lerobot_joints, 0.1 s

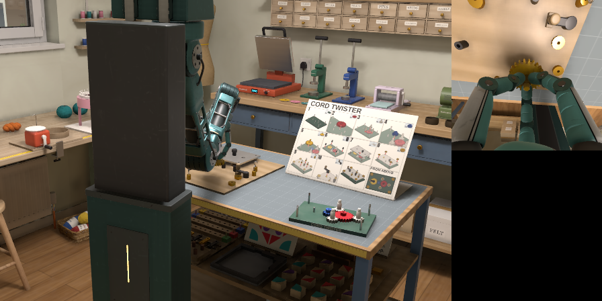R joints -2 19 113 31 -102 143, 487 72 100, 1 0 -100, -60 -80 0, 8, tips 0 -12 152, 10 6 152, -12 7 152. Torso joints 720. Base. Camera -1104 -643 651, 88 37 -29, 40 -92 2
{"j1.pos": -2.3, "j2.pos": 19.1, "j3.pos": 112.5, "j4.pos": 30.7, "j5.pos": -101.7, "j6.pos": 143.3, "grip.pos": 6, "thumb_x.pos": 0.0, "thumb_y.pos": -12.0, "thumb_z.pos": 151.7, "index_x.pos": 10.0, "index_y.pos": 5.8, "index_z.pos": 152.3, "middle_x.pos": -12.0, "middle_y.pos": 6.9, "middle_z.pos": 152.0, "t1.pos": 719.7, "forward.pos": 0.0, "left.pos": 0.0, "turn_left.pos": 0.0}

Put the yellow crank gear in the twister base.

{"j1.pos": 4.6, "j2.pos": 15.9, "j3.pos": 117.7, "j4.pos": 30.8, "j5.pos": -103.3, "j6.pos": 144.4, "grip.pos": 0, "thumb_x.pos": 0.0, "thumb_y.pos": -1.0, "thumb_z.pos": 145.8, "index_x.pos": -6.3, "index_y.pos": -3.8, "index_z.pos": 142.1, "middle_x.pos": 2.9, "middle_y.pos": -1.2, "middle_z.pos": 143.0, "t1.pos": 719.7, "forward.pos": -0.1, "left.pos": 0.0, "turn_left.pos": 0.0}
